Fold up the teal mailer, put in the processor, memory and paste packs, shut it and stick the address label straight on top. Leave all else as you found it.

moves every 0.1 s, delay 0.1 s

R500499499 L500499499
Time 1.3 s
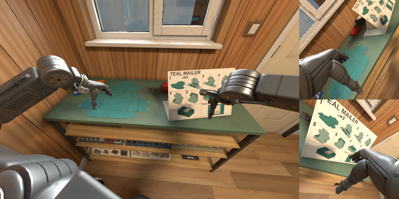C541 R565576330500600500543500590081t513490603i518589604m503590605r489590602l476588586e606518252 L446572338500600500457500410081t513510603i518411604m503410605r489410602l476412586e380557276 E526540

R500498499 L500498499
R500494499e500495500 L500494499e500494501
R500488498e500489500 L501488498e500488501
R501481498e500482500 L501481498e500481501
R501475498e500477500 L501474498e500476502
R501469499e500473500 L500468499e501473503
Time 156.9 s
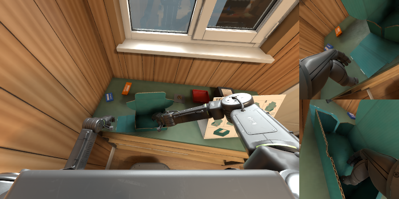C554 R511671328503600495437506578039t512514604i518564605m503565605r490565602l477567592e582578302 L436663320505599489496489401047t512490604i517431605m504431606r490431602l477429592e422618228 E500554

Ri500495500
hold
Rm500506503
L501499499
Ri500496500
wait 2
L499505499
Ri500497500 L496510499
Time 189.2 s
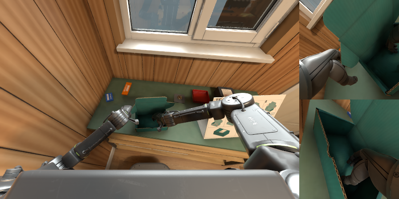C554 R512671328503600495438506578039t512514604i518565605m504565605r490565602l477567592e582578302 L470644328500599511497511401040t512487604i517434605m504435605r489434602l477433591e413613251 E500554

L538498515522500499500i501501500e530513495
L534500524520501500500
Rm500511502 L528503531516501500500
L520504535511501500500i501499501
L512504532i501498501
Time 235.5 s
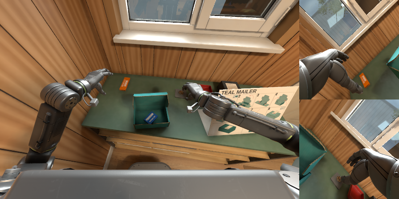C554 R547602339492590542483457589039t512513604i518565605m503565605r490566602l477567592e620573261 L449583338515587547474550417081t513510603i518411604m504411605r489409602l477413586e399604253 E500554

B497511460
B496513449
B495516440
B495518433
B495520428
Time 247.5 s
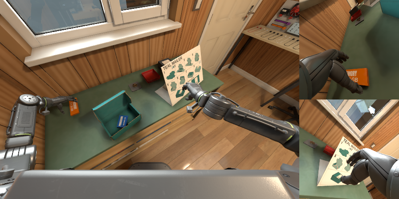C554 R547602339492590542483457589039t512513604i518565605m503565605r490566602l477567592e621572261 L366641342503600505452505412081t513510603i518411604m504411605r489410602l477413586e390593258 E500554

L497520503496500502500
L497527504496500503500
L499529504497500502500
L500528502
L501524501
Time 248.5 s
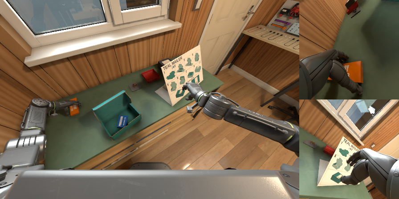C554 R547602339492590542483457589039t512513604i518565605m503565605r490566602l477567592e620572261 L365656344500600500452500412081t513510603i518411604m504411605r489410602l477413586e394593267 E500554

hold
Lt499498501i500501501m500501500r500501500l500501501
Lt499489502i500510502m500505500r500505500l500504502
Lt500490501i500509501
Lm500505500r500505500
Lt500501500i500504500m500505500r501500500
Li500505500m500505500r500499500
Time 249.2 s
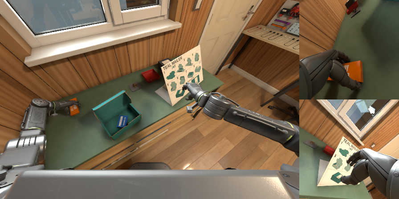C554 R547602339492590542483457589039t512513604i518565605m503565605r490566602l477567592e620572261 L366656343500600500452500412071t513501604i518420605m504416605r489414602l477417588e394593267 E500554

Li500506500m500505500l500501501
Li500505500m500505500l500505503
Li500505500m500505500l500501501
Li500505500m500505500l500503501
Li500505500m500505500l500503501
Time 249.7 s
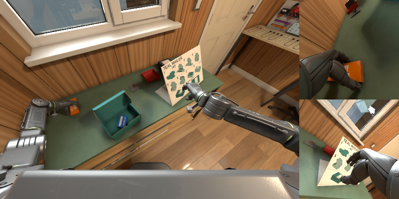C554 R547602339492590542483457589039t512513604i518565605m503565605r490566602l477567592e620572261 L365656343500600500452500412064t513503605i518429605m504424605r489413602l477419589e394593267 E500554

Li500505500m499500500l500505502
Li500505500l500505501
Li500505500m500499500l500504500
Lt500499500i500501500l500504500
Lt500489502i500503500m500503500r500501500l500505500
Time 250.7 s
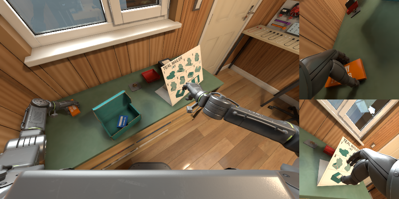C554 R547602339492590542483457589039t512513604i518565605m503565605r490566602l477567592e621572261 L365656343500600500452500412052t512496606i518434605m503428605r489417603l477433592e394593267 E500554

Lt501484499
Lt501482499
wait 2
R510507492499500500500 L501485499
R521515485497500499500 L501471499
R534525477495500499500 L506458499502499500500
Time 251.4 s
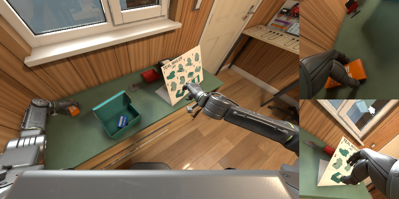C554 R547602338492591542483457589039t512513604i518565605m503565605r490566602l477567592e621572260 L366655343500600500452500412051t513496605i518436605m503430605r489417603l477435592e394593266 E500554

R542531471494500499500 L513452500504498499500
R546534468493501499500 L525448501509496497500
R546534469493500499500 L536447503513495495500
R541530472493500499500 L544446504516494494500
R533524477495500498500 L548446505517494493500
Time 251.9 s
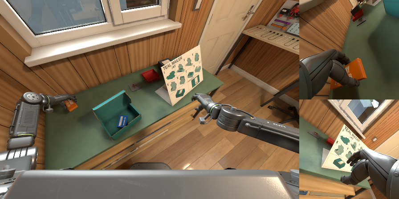C554 R562614328493593535483464592039t512513604i518565605m503565605r490566602l477567592e627559248 L371637345502600508455508411051t513496605i517436605m503430605r489417603l477435592e391595256 E500554

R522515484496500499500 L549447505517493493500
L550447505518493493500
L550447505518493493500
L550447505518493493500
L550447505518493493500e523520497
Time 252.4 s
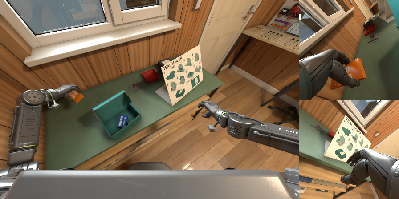C554 R571620323494595530483469594039t512513604i518565605m503565605r490566602l477567592e629551244 L391616348507595531465531412051t513496605i517436605m503430605r489417603l477435592e395601246 E500554

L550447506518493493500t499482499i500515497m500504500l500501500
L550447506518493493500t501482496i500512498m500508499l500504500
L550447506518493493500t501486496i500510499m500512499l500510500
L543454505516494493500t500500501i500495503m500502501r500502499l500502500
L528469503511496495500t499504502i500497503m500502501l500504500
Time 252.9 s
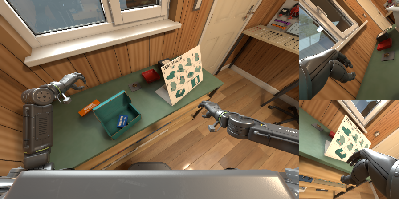C554 R571620323494595530483469594039t512513604i518565605m503565605r490566602l477567592e629551244 L412593352511583555479556420010t514471602i517455602m503442604r489417603l477442592e406610248 E500554

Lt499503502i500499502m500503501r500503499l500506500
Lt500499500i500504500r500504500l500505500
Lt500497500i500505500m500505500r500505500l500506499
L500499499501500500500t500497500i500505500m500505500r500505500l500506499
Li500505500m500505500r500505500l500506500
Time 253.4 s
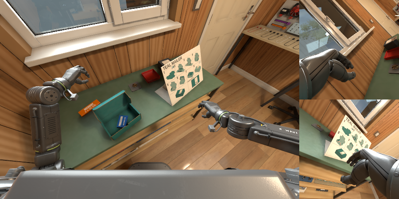C554 R571620323494595530483469594039t512513604i518565605m503565605r490566602l477567592e629551244 L417588353512578561483562424012t513474604i517453605m503445605r489423602l477447592e408611249 E500554

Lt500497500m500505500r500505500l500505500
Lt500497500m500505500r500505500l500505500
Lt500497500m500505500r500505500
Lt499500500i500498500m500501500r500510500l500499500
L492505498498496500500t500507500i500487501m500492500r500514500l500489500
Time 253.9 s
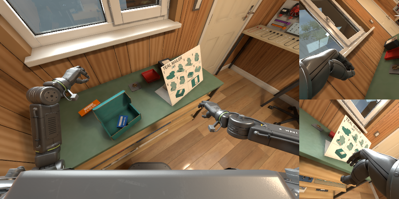C554 R571620323494595530483469594039t512513604i518565605m503565605r490566602l477567592e629551244 L418587353512578561482563424001t513469604i517458605m503453605r489432602l476456592e408611249 E500554

L481514497496489499500t500513500i500482500m500489500r500505500l500485500
L471522496494483498500t500516500i500482500m500485500r500495500l500482500
L464528495493479498500t500517500i500481499m500484500r500489500l500481500
L461530494492477499500t500518500i500481500m500482500r500487500l500481499
L459532494491476499500t500518500i500482500m500482500r500484500l500484497
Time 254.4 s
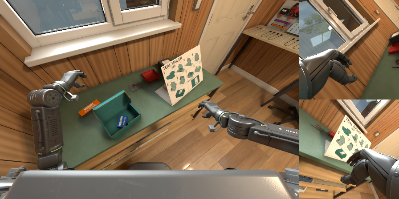C554 R571620323494595530483469594039t512513604i518565605m503565605r490566602l477567592e629551244 L408594352503582558497558418043t513489605i517433605m503434605r489433602l476430592e412614246 E500554

L458532494491476499500t500513500i500488500m500486500r500487500l501490497
L458532495491475498500r500491499l501494498
L459533495491475498500
L461534495491475498500r500498500
L466537494490476498500
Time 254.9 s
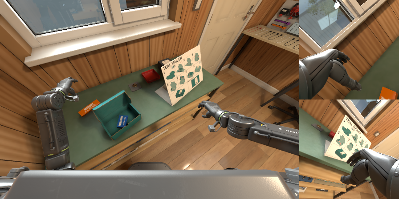C554 R571620323494595530483469594039t512513604i518565605m503565605r490566602l477567592e629551244 L392608350488588546526547416075t513505605i517417606m503417605r489416602l477417588e419617247 E500554

L473540494489477497500
L483544494489478496500
L493547494489479494500e521504509
L501549494489480493500e511502504
L505550494489482493500e505501503
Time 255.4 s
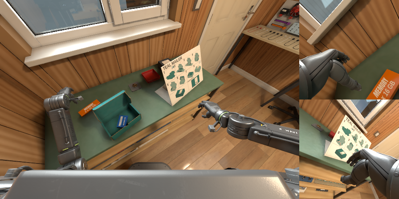C554 R571620323494595530483469594039t512513604i518565605m503565605r490566602l477567592e629551244 L383623347483594530551535421075t513505605i517417606m503417605r489416602l477416588e426619251 E500554

L506547494489483493500e503501503
L506542494491485494500e500500504
L505530496493489495500e499499503
L503517497
L501507498
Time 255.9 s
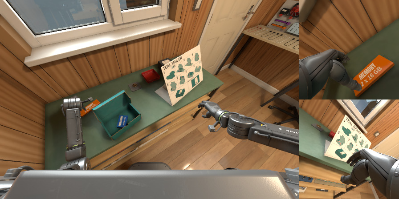C554 R571620322494595530483469594039t512513604i518565605m503565605r490566602l477567592e628550244 L385640345486598514570519431075t513505605i517417606m503417605r489416602l477416588e427619252 E500554

hold
hold
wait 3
L498500499
hold
L498500499
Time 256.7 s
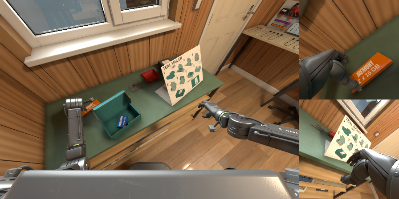C554 R571620323494595530483469594039t512513604i518565605m503565605r490566602l477567592e628551244 L386643345488599512572517432075t513505605i517417606m503417605r489416602l477416588e427619252 E500554

hold
hold
L500501500
L504509506496500496500
L508519512493499493500
L509526514492499491500
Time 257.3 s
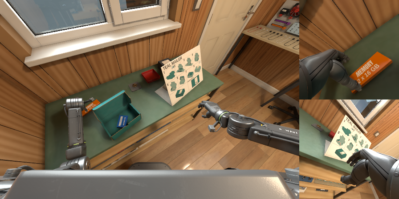C554 R571620323494595530483469594039t512513604i518565605m503565605r490566602l477567592e628551244 L386644346489599510572515432075t513505605i517417606m503417605r489416602l477416588e427618253 E500554

L507529512493499493500
L505527507496500495500
L502523504497500497500
L501516501
hold
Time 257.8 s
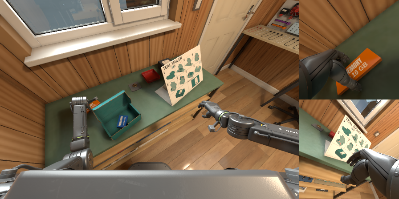C554 R571620322494595530483469594039t512513604i518565605m503565605r490566602l477567592e628551244 L389655349498600502573503432075t513505605i517417606m503417605r489416602l477416588e428617260 E500554

hold
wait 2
Lt500498500i500502500m500502500r500502500l500498499
Lt500495500i500504500m500505500r500505500l499500500
Li500504500l500500501
Lt500496500i500504500m500505500r500505500
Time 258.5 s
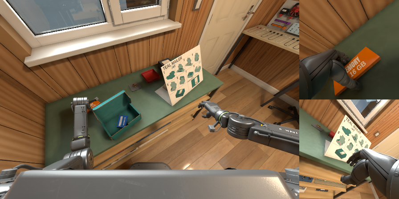C554 R571620322494595530483469594039t512513604i518565605m503565605r490566602l477567592e628551244 L389656349498600501573503432068t513501605i517421606m503421605r489420602l476416588e428617260 E500554

Lt500496500i500504500m500505500r500505500l500502501
Lt500495500i500504500m500505500r500505500l500504502
Li500504500m500505500r500505500l500505502
Lt500495500i500504500m500505500r500505500l500505502
Lt500495500i500504500m500505500r500505500
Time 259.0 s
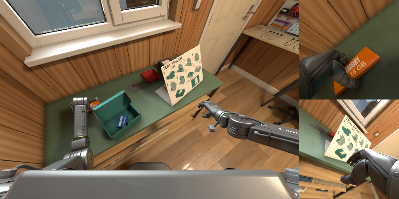C554 R571621323494595530483469594039t512513604i518565605m503565605r490566602l477567592e628551244 L389656349498600501573503432056t513496605i517427606m503429605r489428602l477422591e428617260 E500554

Lt500495500i500504500m500505500r500505500l500506501
Lt500495500i500504500m500505500r500505500l500506501
Lt500499500i500504500m500500499r500505500l500505500
Lt500501500i500504500m500499500r500505500l500504500
Lt500493500i500502500m500502500r500501500l500506500
Lt501479498i500508499m500506499r500502500
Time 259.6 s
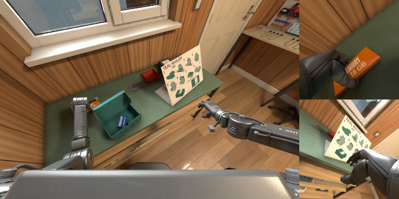C554 R571621322494595530483469594039t512513604i518565605m503565605r490566602l477567592e628551244 L389656349498600501573503432051t513495604i517433606m503431605r489435602l477432592e428617260 E500554

Lt502466494i500514498m500510498r500503499
Lt502465492i500516497r500505499
Lt502465491i500518496m500511497l500502500
hold
hold
Lr501505499
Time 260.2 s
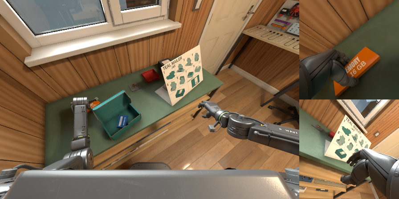C554 R571620323494595530483469594039t512513604i518565605m503565605r490566602l477567592e628551244 L389656349498600501573502432046t513492605i517433605m503433605r490434602l477437592e428617260 E500554

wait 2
L500497499
L499493499
L499488499
L498483499501500500500
L497476498503503500500
L496469497505506501500
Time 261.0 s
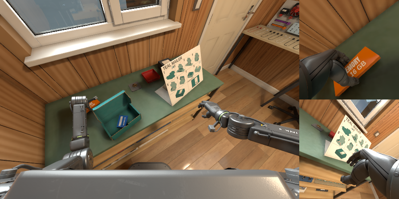C554 R571620322494595530483469594039t512513604i518565605m503565605r490566602l477567592e629551244 L388652349498600502573503432046t514492605i517433605m503433605r490434602l477437592e428617260 E500554

L496463497507509502500t500466492m501511498
L497459497509511503500
L500456496511514504500
L504454497513516504500
L506452497514518505500
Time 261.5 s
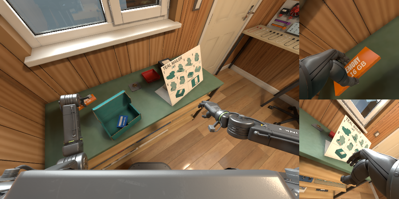C554 R571620322494595530483469594039t512513604i518565605m503565605r490566602l477567592e629551244 L388636349495599515561515422046t513492605i518433605m504433605r490434602l477437592e423617254 E500554

L507451497515518505500
L508451497515519505500
L510452498515519504500
L514452499515519504500
L519452499515519504500
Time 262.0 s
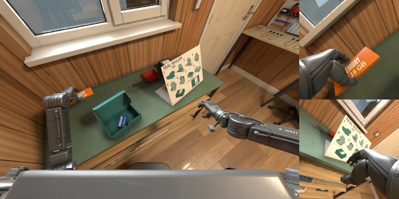C554 R571620323494595530483469594039t512513604i518565605m503565605r490566602l477567592e629551244 L391617349495593536538535414046t513492605i518433605m504433605r490434602l477437592e416616247 E500554

L524453500515518504500
L530454501515518504500
L535455503514518504500
L540457504514518504500
L542459504514517504500
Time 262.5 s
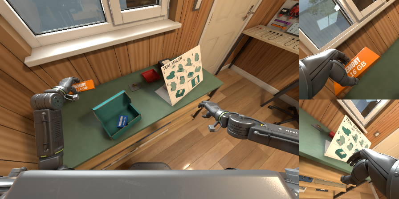C554 R571620323494595530483469594039t512513604i518565605m503565605r490566602l477567592e629551244 L402600350499585552517551416046t513492605i518433605m504433605r490434602l477437592e412614244 E500554

L543460504514517504500
L543460504513516504500
L542461505513516504500
L537466504511514503500
L530473503509512502500
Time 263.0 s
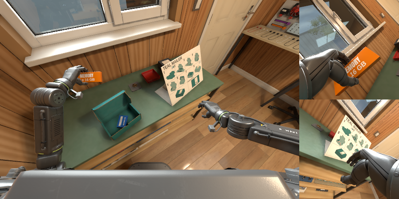C554 R571620323494595530483469594039t512513604i518565605m503565605r490566602l477567592e629551244 L420583353508574566494567426046t513492605i518433605m504433605r490434602l477437592e409612248 E500554

L519482502506508501500
L510490500
hold
hold
hold
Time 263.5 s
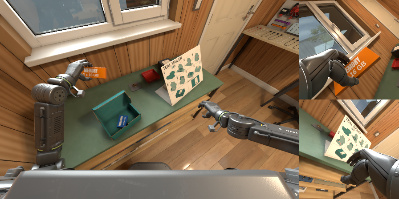C554 R571620323494595530483469594039t512513604i518565605m503565605r490566602l477567592e629551244 L425579354512571569488570430046t513492605i518433605m504433605r490434602l477437592e408611250 E500554

hold
hold
B501496503
B502490507
B504482512
B506475516
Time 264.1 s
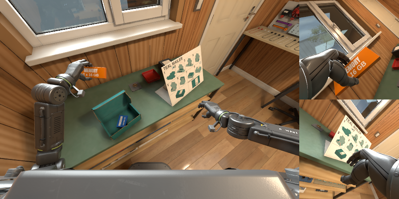C554 R571620323494595530483469594039t512513604i518565605m503565605r490566602l477567592e629551243 L426579354512571569488571430046t513492605i518433605m504433605r490434602l477437592e408611251 E500554

B508468521
B510462526
B511456531
B512451534
B514446537
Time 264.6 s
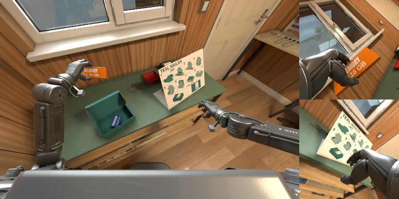C554 R571620323494595530483469594039t512513604i518565605m503565605r490566602l477567592e627551242 L425579354512571569488570430046t513492605i518433605m504433605r490434602l477437592e406611251 E500554

B516442540
B517438542
B517436544
B517434545
L500499499 B518433546
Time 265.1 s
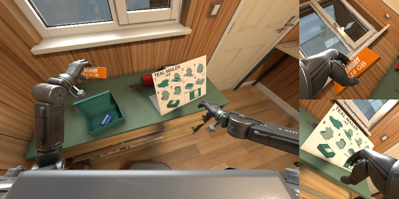C554 R571621323494595530483469594039t512513604i518565605m503565605r490566602l477567592e628551244 L425579354512571569488570430046t513492605i518433605m504433605r490434602l477437592e408611250 E500554

B519432547
B518432547
B518434545
B517436544
B516439542
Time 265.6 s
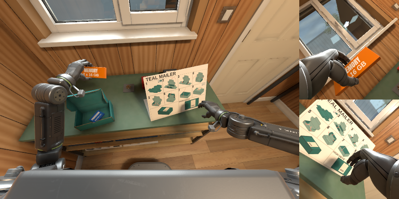C554 R571621323494595530483469594039t512513604i518565605m503565605r490566602l477567592e625551241 L425578354512571569488570430046t513492605i518433605m504433605r490434602l477437592e404611251 E500554

B515442540
B514446537
B513451533
B511457529
B510463526
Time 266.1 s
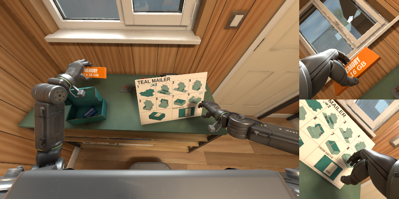C554 R571621323494595530483469594039t512513604i518565605m503565605r490566602l477567592e626551242 L425578354512571569488570430046t513492605i518433605m504433605r490434602l477437592e405611251 E500554

B508469522
B506475516
B504483511
B502490507
hold
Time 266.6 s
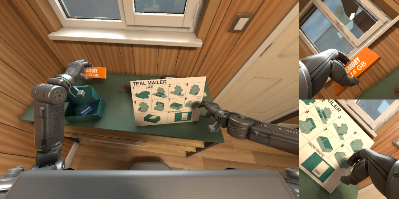C554 R571621322494595530483469594039t512513604i518565605m503565605r490566602l477567592e627551243 L425578354512571569488570430046t513492605i518433605m504433605r490434602l477437592e406611250 E500554

hold
hold
hold
hold
L493506491498500500500
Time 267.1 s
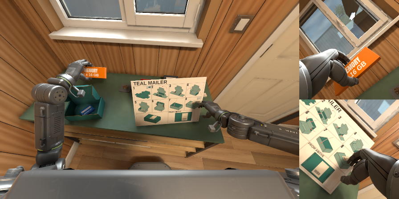C554 R571620323494595530483469594039t512513604i518565605m503565605r490566602l477567592e629551244 L425579354512571569488570430046t513492605i518433605m504433605r490434602l477437592e408611250 E500554

L483513482496499501500
L473520472493498501500
L466526466491498501500
L462530463490498501500
L460532462489498502500
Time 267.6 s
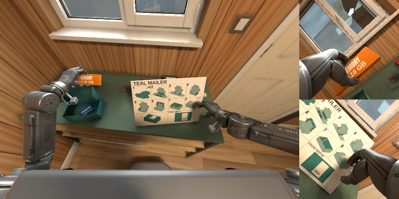C554 R571620323494595530483469594039t512513604i518565605m503565605r490566602l477567592e629551244 L416587344510577563489564424046t513492605i518433605m504433605r490434602l477437592e403609237 E500554

L460536464489497502500
L459540468489497502500e494490460
L459545476489497501500e497491469
L460548482489498501500e497492477
L460551488489498501500
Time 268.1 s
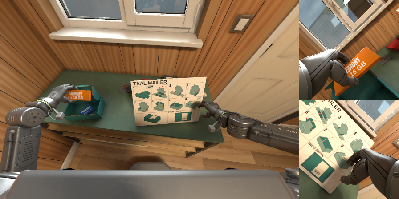C554 R571620323494595530483469594039t512513604i518565605m503565605r490566602l477567592e629551244 L400603333507585552490552415046t513492605i518433605m504433605r490434602l477437592e400605222 E500554

L461553490490497502500
L463551492490497502500
L465548493491497502500
L470541494492498502500
L476533495494498501500
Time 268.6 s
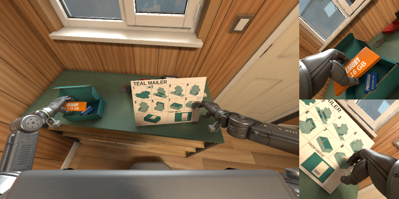C554 R571621323494595530483469594039t512513604i518565605m503565605r490566602l477567592e629551244 L386623330504591541492541409046t513492605i518433605m504433605r490434602l477437592e398603220 E500554

L485521496496499501500
hold
hold
hold
hold
hold
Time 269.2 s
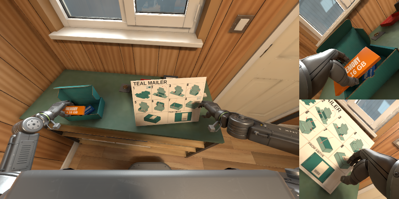C554 R571621323494595530483469594039t512513604i518565605m503565605r490566602l477567592e629551244 L382629329503593537493537408046t513492605i518433605m504433605r490434602l477437592e398602220 E500554

hold
hold
L501499499
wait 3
L506502513497500500500
L512506526494500500500
L517513538490500501500
L518522540487500501500
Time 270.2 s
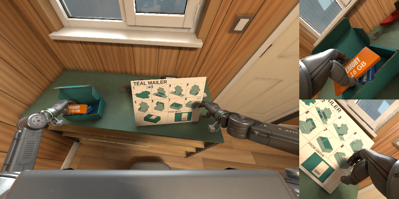C554 R571621323494595530483469594039t512513604i518565605m503565605r490566602l477567592e629551244 L384630334503594534493534406046t513492605i518433605m504433605r490434602l477437592e397603224 E500554

L514531532484500502500
L509538520482500502500
L504539509482500502500
L502536503484500502500
L501529501488500501500
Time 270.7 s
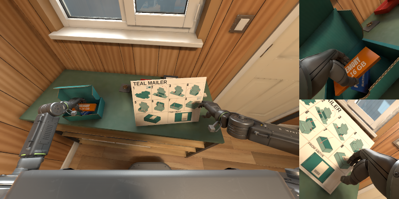C554 R571621323494595530483469594039t512513604i518565605m503565605r490566602l477567592e629551244 L388645343501600510492510401046t513492605i518433605m504433605r490434602l477437592e397604242 E500554

L501521500492500501500
L501513500
hold
hold
hold
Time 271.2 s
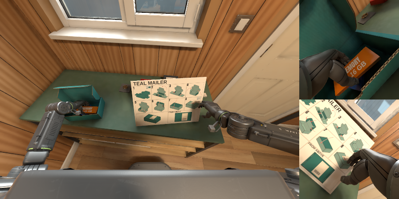C554 R571621322494595530483469594039t512513604i518565605m503565605r490566602l477567592e629551244 L388651343500600502492502400046t513492605i518433605m504433605r490434602l477437592e397604246 E500554

L500499499
hold
R502500500t500497500i500503500m500503500r500503500l500503500 Lt501473495i500513498m500509498r500503500
R512503507499501500500t500493500i500508500m500507500r500507500l500507500 Lt500491500i500504500m500503500r500501500
R524507515498503500500 Lt500501500i500499500m500499500r500499500l500499500
R537512525497505500500 Lt500501500i500499500r500499500l500498500
R546515532497506500500 L500497499501500500500t500501500i500498500m500498500r500498500l500497500
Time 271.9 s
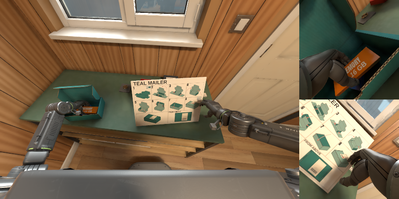C554 R577623327495596528485471595053t512507605i518572605m503572605r490572602l476574592e629551244 L389651343500600503492503400050t513495605i518431605m504432605r490433602l477436592e397604246 E500554

R550516540497507499500 L500485499505500499500t500501500i500498500m500497500r500497500l500497500
R550515546497507499500 L500470498509500499500t500505499i500495500m500495500r500494500l500493500
R545514552497507499500 L501455496513500499500t500507499i500490500m500490500r500490500l500488499e496499480
R541513556497506500500 L504447494516500499500t500506500r500491500l501489498
R537512558497505500500 L514443488517501498500t500503501
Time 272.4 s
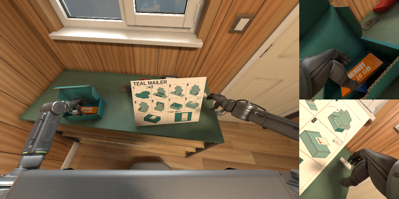C554 R594629342498597524492476597053t512506604i518573605m503572605r490573602l476574592e627557248 L389642343501599512492512401064t513500604i518423606m504424606r490424602l476425591e396603242 E500554

R533510557498505499500 L525443483517501498500t500500501i500499500l500497499
R528508549498504499500 L534443478517502497500t500499500
R522506539499504499500 L539443475517503497500
R514503525 L541443477517503498500
L542443482517503498500
